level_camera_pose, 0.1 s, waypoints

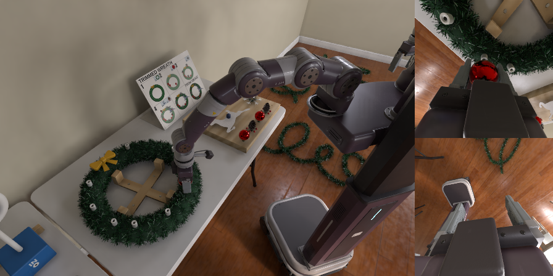R 947 586 1104, 0 100 0, 96 0 27, 94. L -75 767 548, 0 100 0, -10 0 100, 56. Base. Camera 1652, 0 70 72, 100 0 0
R737646526500600500596500527094 L481692387500600500490500600056 B500500500

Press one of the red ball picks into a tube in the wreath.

R737647526500600500596500527094 L481695387500600499490501600046
